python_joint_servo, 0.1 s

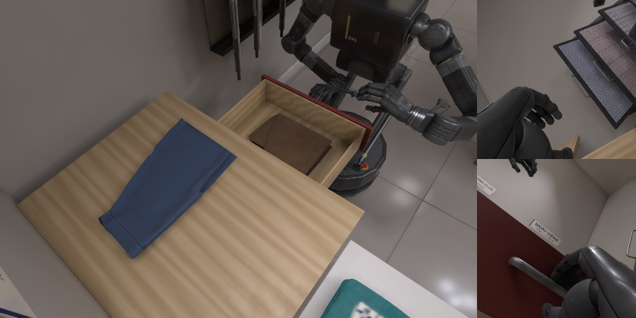R joints -3 30 -81 105 -116 -89 107, 245 -72 57, 94 0 -35, 35 0 94, 34, tips 15 22 124, 21 72 125, 4 71 125, -13 72 121, -27 73 109. L joints 45 55 -17 105 145 -67 -60, 425 171 376, 0 -82 -57, 0 57 -82, 43, tips 15 -18 124, 21 -76 126, 4 -76 125, -13 -76 122, -28 -79 110. Torso joints 181. Base. Camera 1214 370 1110, -41 -41 -81, -64 77 -6
right.servo_j([-0.048, 0.525, -1.408, 1.833, -2.018, -1.560, 1.869])
right.gripper.move(0.034)
right.move_thumb(0.015, 0.022, 0.124)
right.move_index(0.021, 0.072, 0.125)
right.move_middle(0.004, 0.071, 0.125)
right.move_ring(-0.013, 0.072, 0.121)
right.move_little(-0.027, 0.073, 0.109)
left.servo_j([0.780, 0.951, -0.294, 1.829, 2.534, -1.174, -1.056])
left.gripper.move(0.043)
left.move_thumb(0.015, -0.018, 0.124)
left.move_index(0.021, -0.076, 0.126)
left.move_middle(0.004, -0.076, 0.125)
left.move_ring(-0.013, -0.076, 0.122)
left.move_little(-0.028, -0.079, 0.110)
torso.move(0.181)
base.move(0.000, 0.000, 0.000)

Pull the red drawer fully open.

right.servo_j([-0.051, 0.525, -1.410, 1.833, -2.023, -1.563, 1.869])
right.move_middle(0.004, 0.070, 0.125)
right.move_ring(-0.013, 0.073, 0.121)
right.move_little(-0.027, 0.074, 0.109)
left.servo_j([0.774, 0.956, -0.289, 1.839, 2.537, -1.170, -1.055])
left.gripper.move(0.044)
left.move_thumb(0.015, -0.017, 0.124)
base.move(-0.020, 0.000, 0.000)
